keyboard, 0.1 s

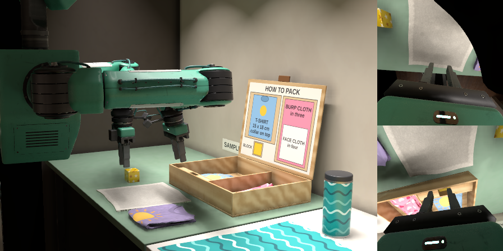R -28 365 1625, 17 98 9, -43 -1 90, 36. L -211 367 1550, 3 100 -1, 41 -2 -91, 34. Base. Camera 493, 0 15 99, 100 0 0

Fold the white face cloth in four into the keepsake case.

R> a9 f4 s1 L> a9 f4 s1
